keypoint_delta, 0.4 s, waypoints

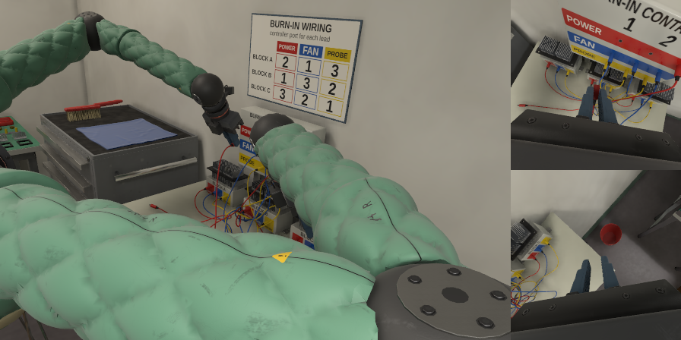R 133 387 635, 42 91 6, 13 0 -99, 20. L -44 362 1075, 35 82 45, 79 0 -62, 11. Base. Camera 1476, 2 39 92, 100 -6 0

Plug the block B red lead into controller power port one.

R501500500 L554500541506499490526500482 B500500500
